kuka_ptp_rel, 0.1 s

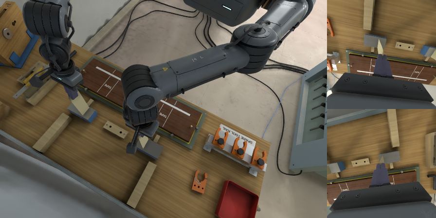R joints 97 34 -106 72 -69 2 -55, 643 -267 222, 21 2 -98, 7 -100 0, 0. L joints 93 -5 -104 37 -83 14 -43, 620 38 222, 0 -1 -100, 8 -100 1, 0. Torso joints 470. Base. Camera 760 137 812, -41 -13 -90, -52 85 11

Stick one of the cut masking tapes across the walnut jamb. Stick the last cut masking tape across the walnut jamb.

R: PTP_REL {A1 -0.55, A2 0.16, A3 0.23, A4 0.48, A5 -0.06, A6 -0.94, A7 2.46}
L: PTP_REL {A1 -0.32, A2 1.25, A3 0.47, A4 2.58, A5 0.69, A6 -1.04, A7 3.42}
SET_torso({t1 4.1})
